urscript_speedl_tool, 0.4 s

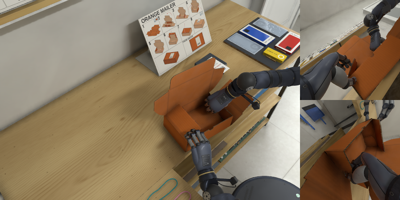R 281 985 780, -11 88 46, -80 20 -57, 0, tips 16 35 125, 20 49 125, 5 47 124, -12 45 121, -27 49 109. L 166 921 579, -36 39 85, -8 89 -45, 39, tips 15 -21 124, 21 -75 125, 4 -75 125, -12 -70 122, -28 -72 110. Base. Camera 1855, 0 76 65, 100 0 0

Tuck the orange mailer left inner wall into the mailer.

speedl(in_tool([0.000, 0.000, 0.000, 0.00, 0.00, 0.00]), a=5) # right
rq_move(255) # right
set_thumb([0.000, 0.000, 0.000]) # right
set_index([0.000, 0.000, 0.000]) # right
set_middle([0.000, 0.000, 0.000]) # right
set_ring([0.000, 0.000, 0.000]) # right
set_little([0.000, 0.000, 0.000]) # right
speedl(in_tool([-0.006, -0.008, 0.006, -0.16, 0.03, -0.13]), a=5) # left
rq_move(117) # left
set_thumb([0.000, 0.022, 0.000]) # left
set_index([0.000, -0.019, 0.000]) # left
set_middle([0.000, -0.017, 0.000]) # left
set_ring([0.000, -0.025, 0.000]) # left
set_little([0.002, -0.020, 0.000]) # left
set_base([0.000, 0.000, 0.000])
